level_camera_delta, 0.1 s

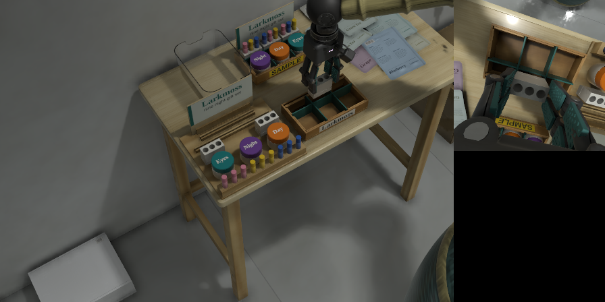R 155 1218 1082, 0 100 0, -86 0 -51, 55. Camera 1324, -5 81 58, 100 6 0

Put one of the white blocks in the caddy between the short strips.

R499505500500500500490
